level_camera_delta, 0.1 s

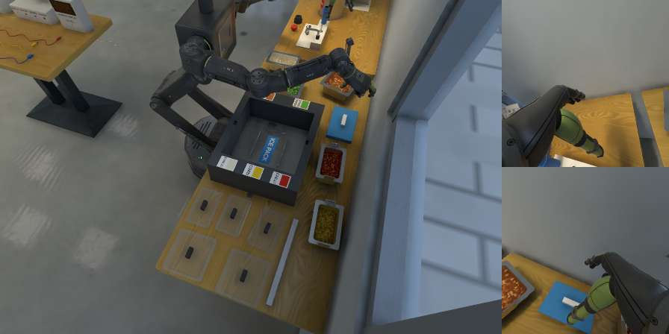R 435 841 923, 11 94 33, 94 1 -34, 96, tips 15 -12 123, 24 105 124, 6 106 125, -10 40 66, -22 39 60. L 443 807 1450, 25 96 -10, -96 24 -13, 96, tips 15 12 123, 21 -106 124, 4 -106 125, -13 -107 122, -28 -104 102. Base. Camera 1065, -1 84 54, 100 1 0

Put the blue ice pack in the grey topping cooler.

R500511501500500500498t500508501i500489501m500492500r500500501l500500500 L500500500
